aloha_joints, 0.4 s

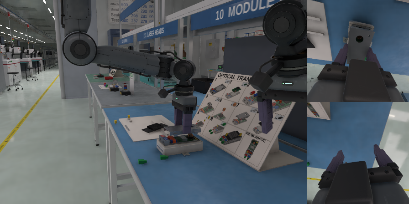R joints -28 35 -6 130 -63 -70 88, 258 -260 195, 26 -3 -97, 3 -100 4, 94. L joints -7 6 -16 92 -37 -84 36, 342 135 80, -1 1 -100, -31 -95 0, 57. Torso joints 659. Base. Camera -209 -427 341, 58 78 -21, 80 -60 0
[-0.115, 0.109, -0.287, 1.610, -0.649, -1.459, 0.631, 0.61, -0.491, 0.603, -0.109, 2.266, -1.100, -1.216, 1.540, 1.00, 0.659, 0.000, 0.000, 0.000]

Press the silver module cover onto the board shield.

[-0.103, 0.126, -0.310, 1.580, -0.632, -1.425, 0.636, 0.46, -0.491, 0.604, -0.108, 2.266, -1.100, -1.216, 1.540, 1.00, 0.659, 0.000, 0.000, 0.000]
